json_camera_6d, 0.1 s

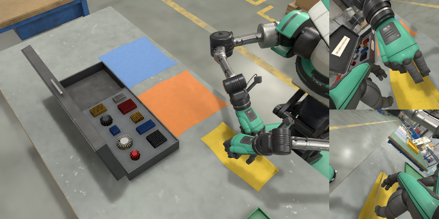R 310 97 1129, 2 65 76, 60 60 -53, 50, tips 15 14 125, 24 80 126, 6 79 126, -10 41 66, -21 39 59. L 256 157 1058, 3 65 76, 77 47 -43, 50, tips 15 -14 125, 24 -79 126, 7 -80 125, -10 -40 66, -22 -39 60. Base. Camera 1003, -2 -65 -76
{"right": {"position": [0.310, 0.097, 1.129], "rotation": [0.799, -0.468, 0.378, 0.601, 0.601, -0.526], "gripper": 0.050, "thumb": [0.015, 0.014, 0.125], "index": [0.024, 0.080, 0.126], "middle": [0.006, 0.079, 0.126], "ring": [-0.010, 0.041, 0.066], "little": [-0.021, 0.039, 0.059]}, "left": {"position": [0.256, 0.157, 1.058], "rotation": [0.641, -0.596, 0.485, 0.767, 0.472, -0.434], "gripper": 0.050, "thumb": [0.015, -0.014, 0.125], "index": [0.024, -0.079, 0.126], "middle": [0.007, -0.080, 0.125], "ring": [-0.010, -0.040, 0.066], "little": [-0.022, -0.039, 0.060]}, "base": [0.000, 0.000, 0.000]}

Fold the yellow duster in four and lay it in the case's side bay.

{"right": {"position": [0.311, 0.105, 1.136], "rotation": [0.794, -0.473, 0.382, 0.607, 0.597, -0.524], "gripper": 0.050, "thumb": [0.015, 0.015, 0.125], "index": [0.024, 0.080, 0.126], "middle": [0.006, 0.079, 0.126], "ring": [-0.010, 0.040, 0.066], "little": [-0.021, 0.040, 0.059]}, "left": {"position": [0.245, 0.151, 1.076], "rotation": [0.726, -0.536, 0.431, 0.687, 0.538, -0.489], "gripper": 0.050, "thumb": [0.015, -0.014, 0.125], "index": [0.024, -0.079, 0.125], "middle": [0.007, -0.079, 0.125], "ring": [-0.010, -0.040, 0.065], "little": [-0.021, -0.039, 0.059]}, "base": [0.000, 0.000, 0.000]}
